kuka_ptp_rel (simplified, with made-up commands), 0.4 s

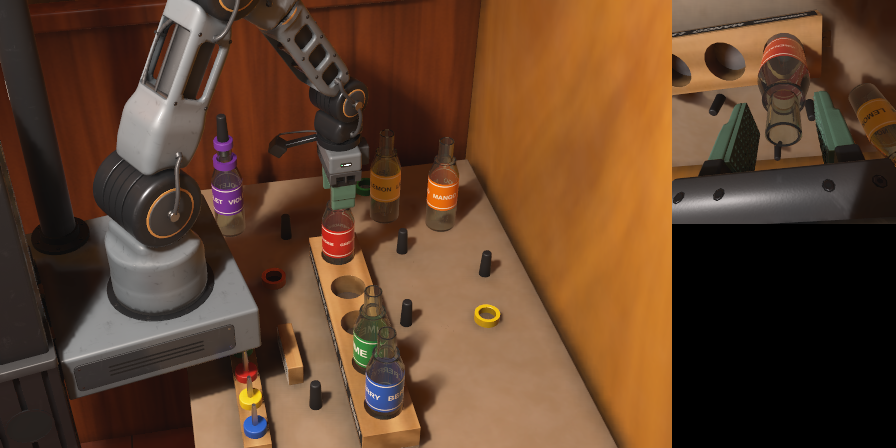R joints -21 21 126 0 33 29, 395 125 185, 0 0 -100, 14 99 0, 50. Torso joints 554. Base. Camera -97 -1098 1178, 29 72 -63, 93 -37 0

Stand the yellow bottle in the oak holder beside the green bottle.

PTP_REL {A1 -0.45, A2 -3.57, A3 -6.92, A4 -0.19, A5 10.25, A6 -2.26}
